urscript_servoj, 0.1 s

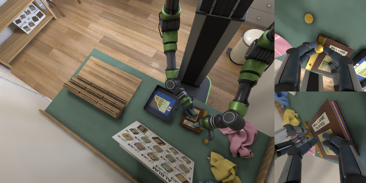R joints -24 -12 75 120 -37 51, 423 48 59, 40 58 -71, -40 -59 -70, 12, tips 0 -15 145, 12 14 147, -12 14 147. L joints -6 -2 86 40 -71 100, 470 111 65, 5 -2 -100, 24 -97 3, 16, tips 0 16 145, 12 -16 146, -12 -18 147. Torso joints 789. Base. Camera 677 -95 1011, -29 -23 -93, -36 92 -12
servoj([-0.4155, -0.2136, 1.3172, 2.0898, -0.6417, 0.8891]) # right
rq_move(230) # right
set_thumb([0.000, -0.015, 0.145]) # right
set_index([0.012, 0.014, 0.147]) # right
set_middle([-0.012, 0.014, 0.147]) # right
servoj([-0.1029, -0.0270, 1.5042, 0.7041, -1.2371, 1.7491]) # left
rq_move(223) # left
set_thumb([0.000, 0.016, 0.145]) # left
set_index([0.012, -0.016, 0.146]) # left
set_middle([-0.012, -0.018, 0.147]) # left
set_torso([0.789])
set_base([0.000, 0.000, 0.0000])

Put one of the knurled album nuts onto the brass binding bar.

servoj([-0.4100, -0.1955, 1.2477, 2.1511, -0.6814, 0.8192]) # right
rq_move(193) # right
set_index([0.012, 0.032, 0.150]) # right
set_middle([-0.012, 0.032, 0.150]) # right
servoj([-0.0895, -0.0554, 1.5234, 0.7412, -1.2042, 1.6966]) # left
rq_move(253) # left
set_thumb([0.000, 0.010, 0.143]) # left
set_index([0.012, -0.012, 0.144]) # left
set_middle([-0.012, -0.011, 0.144]) # left
set_torso([0.787])
set_base([0.000, 0.000, -0.0001])
